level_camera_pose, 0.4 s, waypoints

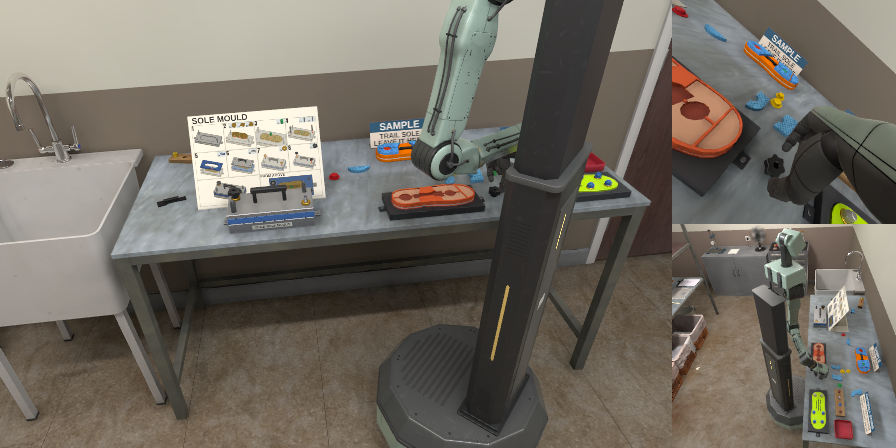R 487 773 1334, 0 100 0, -20 0 98, 31, tips 19 22 148, 20 91 150, 8 52 89, -13 48 79. Base. Camera 825, -2 57 82, 100 4 0
R622693584500600500480500598031t500500500i500500500m500500500r500500500 B500500500

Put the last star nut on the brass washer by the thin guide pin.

R622700584500600499479501598031i500499500
